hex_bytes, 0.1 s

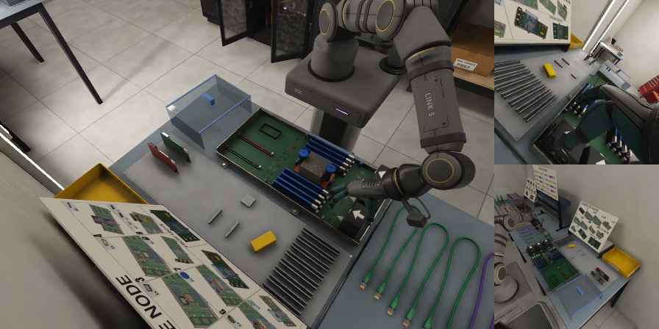R 203 594 280, -11 98 -18, -85 0 53, 70, tips 13 -2 105, 18 81 106, 3 81 105. Base. Camera 684, -4 81 58, 100 5 0

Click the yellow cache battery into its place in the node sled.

8A692F82D8337AE65721D800800800800800800800800800800800800
